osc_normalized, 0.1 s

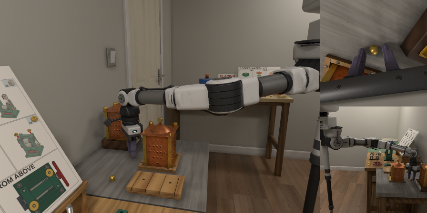R 861 70 821, 0 -1 -100, 61 -79 1, 34. Base. Camera 557 794 1188, 24 -94 -23, -97 -24 -2

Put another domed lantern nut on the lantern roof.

[0.002, 0.001, -0.003, 0.000, 0.000, 0.000, 0.39, 0.000, 0.000, 0.000]
